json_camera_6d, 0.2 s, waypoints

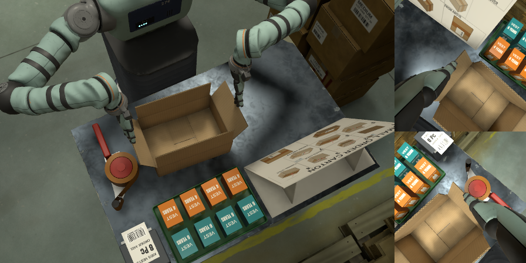R -142 -28 1129, 80 2 60, -49 61 62, 25, tips 47 87 62, 23 121 81, 3 127 87. L 65 -99 1163, -75 56 35, -56 -25 -79, 25, tips 47 -87 62, 22 -120 82, 3 -129 86. Base. Camera 2092, 2 -37 -93
{"right": {"position": [-0.142, -0.028, 1.129], "rotation": [0.354, 0.789, -0.502, -0.485, 0.614, 0.622], "gripper": 0.025, "thumb": [0.047, 0.087, 0.062], "index": [0.023, 0.121, 0.081], "middle": [0.003, 0.127, 0.087]}, "left": {"position": [0.065, -0.099, 1.163], "rotation": [0.358, 0.789, -0.500, -0.558, -0.249, -0.792], "gripper": 0.025, "thumb": [0.047, -0.087, 0.062], "index": [0.022, -0.120, 0.082], "middle": [0.003, -0.129, 0.086]}, "base": [0.000, 0.000, 0.000]}

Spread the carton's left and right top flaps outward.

{"right": {"position": [-0.135, -0.041, 1.102], "rotation": [0.356, 0.789, -0.502, -0.490, 0.614, 0.618], "gripper": 0.027, "thumb": [0.047, 0.087, 0.063], "index": [0.023, 0.121, 0.080], "middle": [0.003, 0.132, 0.081]}, "left": {"position": [0.059, -0.108, 1.134], "rotation": [0.357, 0.789, -0.501, -0.561, -0.248, -0.790], "gripper": 0.026, "thumb": [0.047, -0.088, 0.062], "index": [0.022, -0.120, 0.082], "middle": [0.003, -0.133, 0.081]}, "base": [0.000, 0.000, 0.000]}
